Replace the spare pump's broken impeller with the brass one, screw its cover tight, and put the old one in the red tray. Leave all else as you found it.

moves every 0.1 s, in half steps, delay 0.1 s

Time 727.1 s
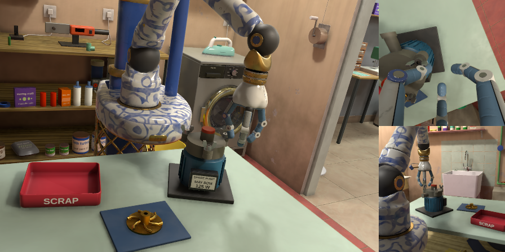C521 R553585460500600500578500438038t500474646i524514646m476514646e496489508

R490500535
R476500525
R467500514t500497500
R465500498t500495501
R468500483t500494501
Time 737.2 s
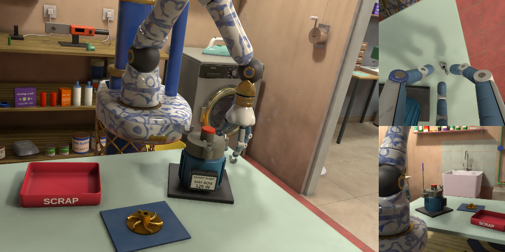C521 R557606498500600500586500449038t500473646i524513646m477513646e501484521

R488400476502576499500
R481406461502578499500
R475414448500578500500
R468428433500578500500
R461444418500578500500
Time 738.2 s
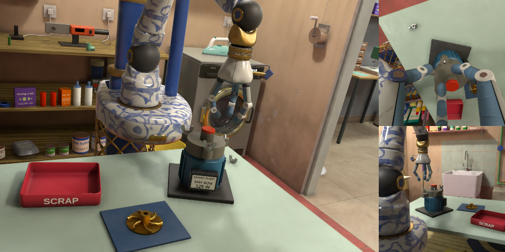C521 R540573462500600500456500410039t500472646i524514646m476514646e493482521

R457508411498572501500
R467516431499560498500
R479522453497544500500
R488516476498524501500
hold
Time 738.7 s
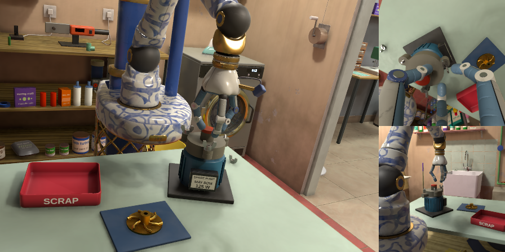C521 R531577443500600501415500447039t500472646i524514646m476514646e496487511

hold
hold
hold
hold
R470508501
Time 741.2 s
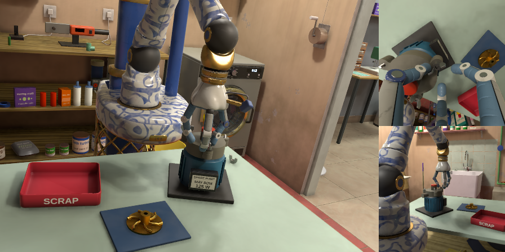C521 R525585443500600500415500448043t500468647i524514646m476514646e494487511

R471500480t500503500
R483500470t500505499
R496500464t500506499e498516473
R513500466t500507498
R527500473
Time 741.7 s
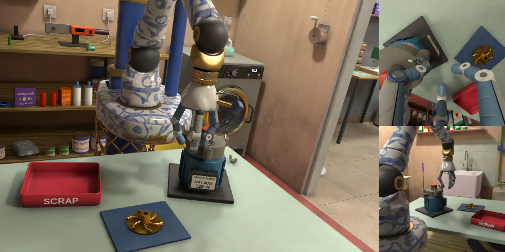C521 R521585436500600500415500448040t500472647i524514646m476514646e493490506

R535500489t500502499
R538500505
R532500520t500497501
R520500530
R505500535t500494502
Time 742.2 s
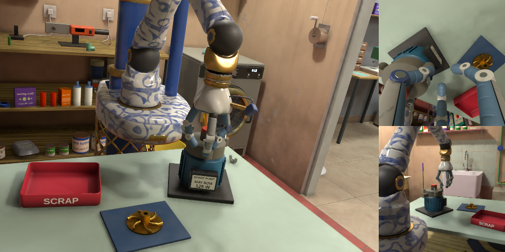C521 R529584438500600500415500448037t500477645i524514646m476514646e496490506

R491500536t500494502
R476500525t500495501
R466500512t500497501
R466500497t500500501
R472498482t500503499
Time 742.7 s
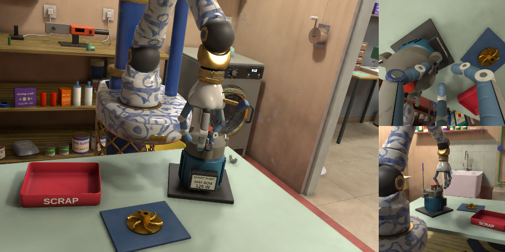C521 R523585443500600500415500448043t500467648i524514646m476514646e493487510

R483500470t500505499
R495500465t500506498
R512498467t500507498
R527500473
R537500488t500503499
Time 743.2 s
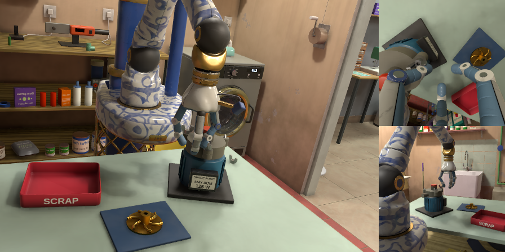C521 R522584435500600500415500448038t500475646i524514646m476514646e494490505

R539500504
R532500520t500498501
R521500529t500495502
R508500535t500494502
R492500535t500493502
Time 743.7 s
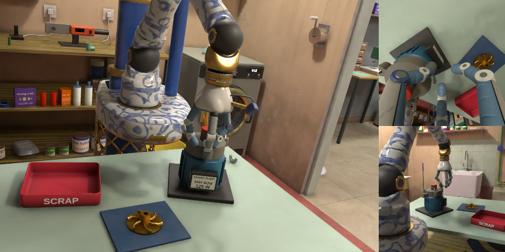C521 R529584439500600500415500448037t500476645i524514646m476514646e496489508

R476500528t500493502
R467500514
R467500498
R472500484t500503499
R481500471t500505499
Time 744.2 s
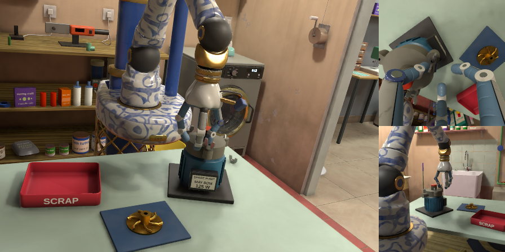C521 R522584442500600500415500448044t500466648i524514646m476514646e493487510

R494498464
R510498465t500507498
R527500473t500506498
R535500486
R538500502
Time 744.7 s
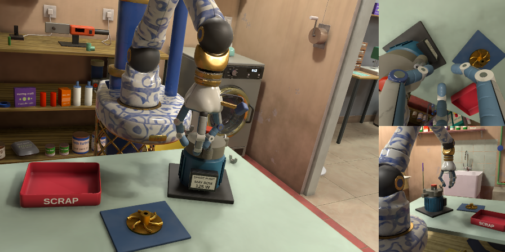C521 R524584435500600500415500448037t500476645i524514646m476514646e495491505

R532500517t500498501
R524500529t500496502
R509500536t500494502
R497500534t500493502
R499500524t500494501
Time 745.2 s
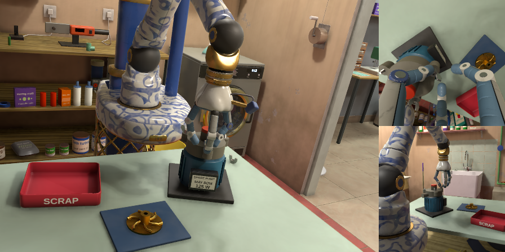C521 R528584441500600500415500448039t500473646i524514646m476514646e496488509

R509500514t500497501
R514502504
R516504500t500501500
R510504500t500502499
hold
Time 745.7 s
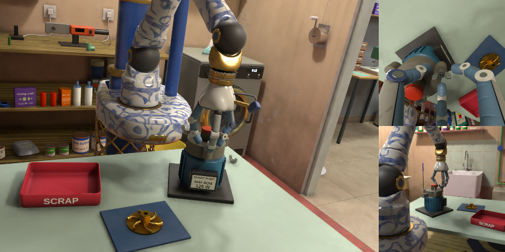C521 R531585443500600500415500448041t500471647i524514646m476514646e497488509

hold
R502500499500488500500t500503500i498499500m502499500
R502502499500478500500t500508500i493497500m507496500
R502502499500484500500t500511500i490495500m510494500
Rt500512500i490495500m510494500
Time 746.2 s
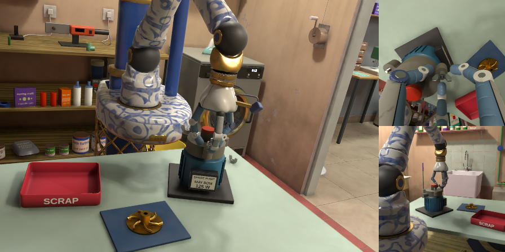C521 R532585443500600500421500439027t500479647i519511646m481511647e497489509

R500498500500498500500i493496500
Rt500503499i496497498m505497498
Rt500504497i493496496m508495495
R500500500500494500500i495497497m507496496
R500500500500456500500t500502499i497499499m505497497
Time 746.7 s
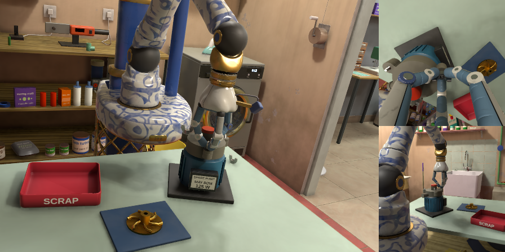C521 R531585443500600500422500437011t500487645i511506645m487507646e497489509

R500498500500414500500t500502499i497499499m507497497
R498498501500398500500t500503499i497498498m507496496
R498500501501396502500t500504498i496497497m509496495
R498500501501392502500t500505498i495497497m509495495e476502486
R498498501501392502500t500506497i494497497m509495495
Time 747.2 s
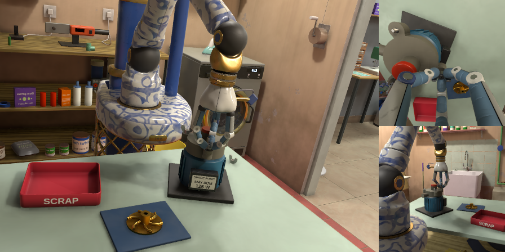C521 R532585443500600500504500400011t500486645i510505644m487507646e492489506

R498498501501396502500
R497500500501396502500i494498497
R497498500501394502500
R496498498501394502500
R496500498501394502500
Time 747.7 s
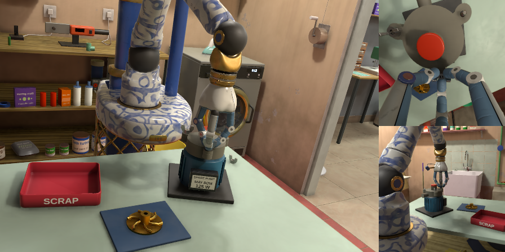C521 R531585443500600500587500451010t500487645i510505644m488507646e487489504

R496500498501394502500
R497500497501394502500
R497500497501396502500
R499498498501408502500e476510486
R499496498500420500500
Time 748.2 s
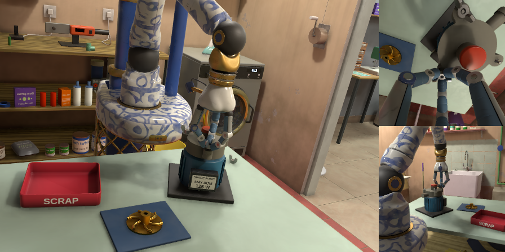C521 R531585443500600500590500544010t500488645i511505644m488508646e481491500

R499492498500428500500
R499490498501428502500t500503498i492498496m508493495
R500486500501428502500
R500482500501436502500t500504498
R501470502500468500500i493499497
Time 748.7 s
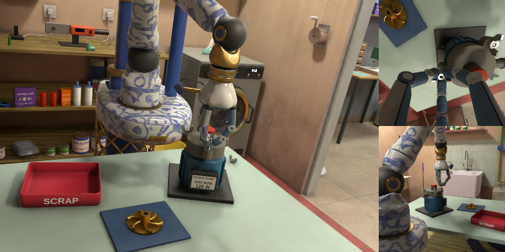C521 R531581443500600500542500591010t500487645i510505644m487507646e477493498

R505460503500506500500
R529460513500534500500t500502499i497501499m505496497
R555466520500550500500
R578480529499558498500i496501499m506496497
R593492535499562498500t500504499i495500498m508495496
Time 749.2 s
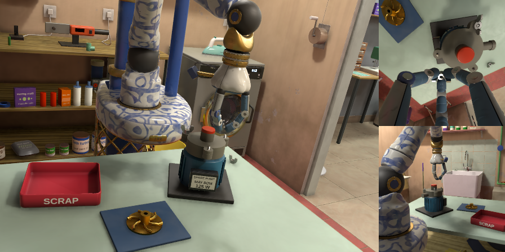C521 R542573447500600500568500573011t500486645i510506644m487507646e484491501

R600498537499564498500i494499497m509495495
R600504537500564497500t500505498i493499497
R595516536500564497500m509494495
R589532533499564498500
R574558527499564498500
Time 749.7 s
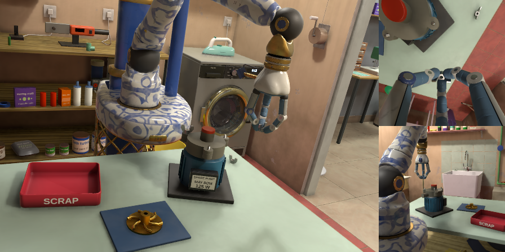C521 R568576457499600500598501521010t500487645i510506644m487507646e502496501

R558580520499564498500
R537594514500564497500
R526600510500564497500
R515598506499562498500
R510594502499558498500
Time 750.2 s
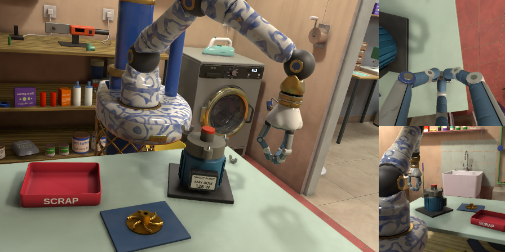C521 R579602461499600500592501461010t500487645i510506644m487507646e515506499

R504576502497548497500
R500558500499536498500
R500540500499520498500
R500528500499508498500t500503499i496500499m508495496
R500518500t500502499i497501500m506496497
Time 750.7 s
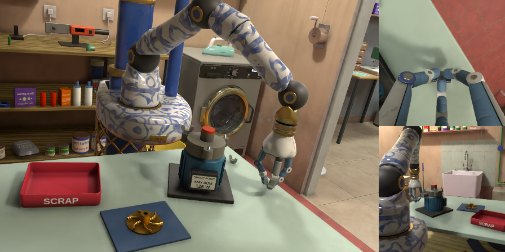C521 R579617461500600500577500436010t500487645i510506644m487507646e520512498

R500512500
R500506500500500500500i497500499
Rt500502499i496500498
hold
hold
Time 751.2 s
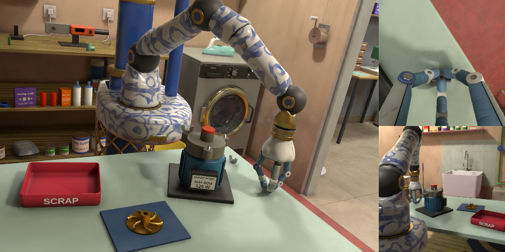C521 R579619461500600500577500436011t500487645i510506644m487507646e520512497

Rt500501499i498500499m503498498
Rt500501500i500500501m501500500
R500498500t500499500i501501500m499500500
Rt500498500i502501500m499501500
Rt500497500i502502500m498501500
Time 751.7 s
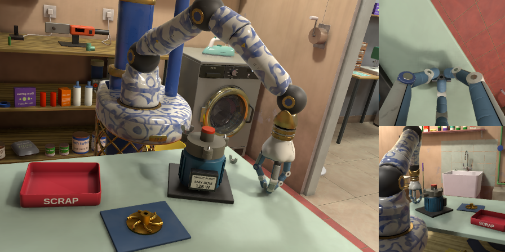C521 R579619461500600500577500436014t500485645i511506644m485508646e520512497

Rt500497500i503502500m498501499
Rm498501500
Rt500497501i503502501m498501500
Rt500497501i503502502
Ri503502502m499501501
Ri503501501
Rt500499500
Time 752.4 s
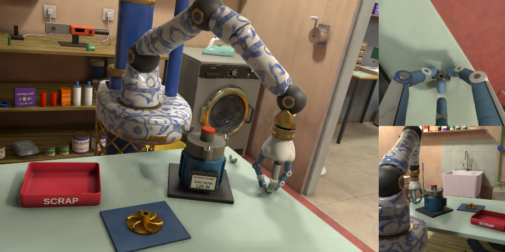C521 R579619461500600500577500436025t500480646i517510646m482510647e520512497

hold
R498486501t500494500i505503500m495503499
R498460501500502500500t500493500i506504500m494504499
R497432500500518500500m495503500
R496412501500542500500e481460521
R487400503500558500500
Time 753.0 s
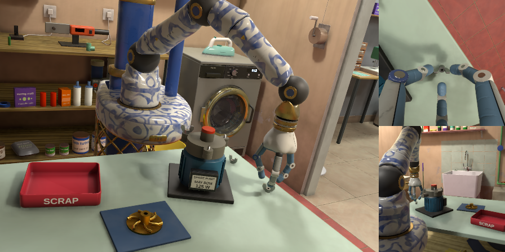C521 R579608461500600500570500428038t500473646i523513646m477513646e517506501

R476398502502564499500
R464402504502566499500
R449410504500566500500
R431422505500564500500
R417438506500564500500
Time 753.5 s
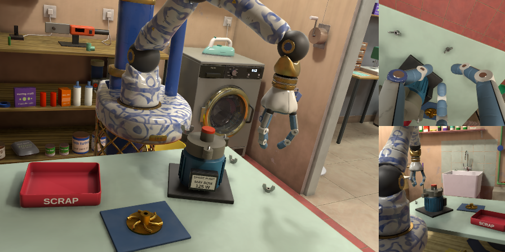C521 R569582462501600499515499401039t500473646i524514646m476514647e507491512

R404456506501566502500
R397474507501566502500
R394490507501564502500
R393498505501564502500
R394502507500564500500
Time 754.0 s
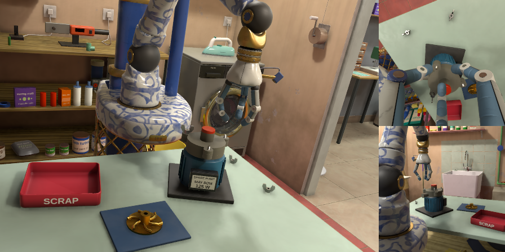C521 R542573464500600500454500411039t500473646i524514646m476514647e493480524

R395504508500564500500
R409510505501556502500
R434522502501544502500
R462522501501530502500
R486510501
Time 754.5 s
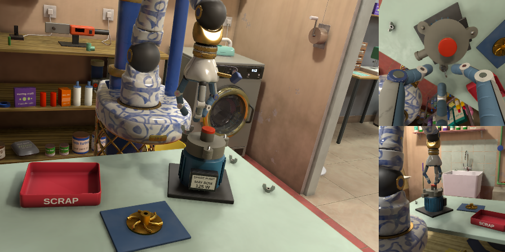C521 R519576465501600500416500446039t500473646i524514646m476514647e485477531

hold
R500500500
hold
R483504501
R453512503
